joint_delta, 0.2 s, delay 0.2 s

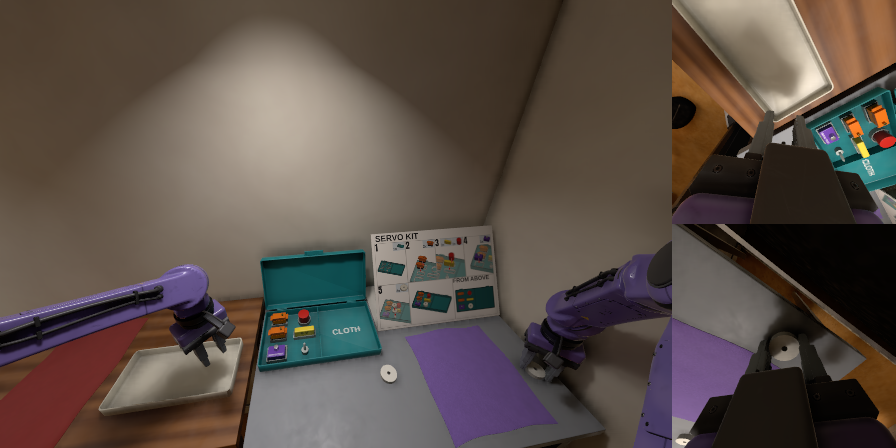R joints 150 37 -43 97 6 -43 12, 339 -612 818, -1 -1 -100, -78 -63 1, 41. L joints 122 37 53 98 -41 -85 113, 521 180 912, 0 0 -100, 63 -77 0, 29. Torso joints 683. Base. Camera 139 -23 1427, 85 -21 -47, -24 -97 0

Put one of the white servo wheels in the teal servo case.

R586386496578528434534460 L499500500499500500499500 B500500500
